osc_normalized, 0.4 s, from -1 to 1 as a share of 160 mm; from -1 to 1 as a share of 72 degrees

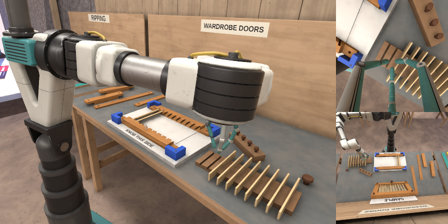R 338 -489 83, 1 6 -100, -19 -98 -6, 21, tips 0 -17 200, 15 9 200, -14 9 200. Base. Camera -351 -692 549, 77 47 -42, 53 -85 0

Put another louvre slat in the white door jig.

[-0.012, -0.055, -0.105, -0.016, -0.001, -0.002, 0.75, 0.000, 0.000, 0.000, 0.000, 0.000, 0.000, 0.000, 0.000, 0.000, 0.000, 0.000, 0.000]
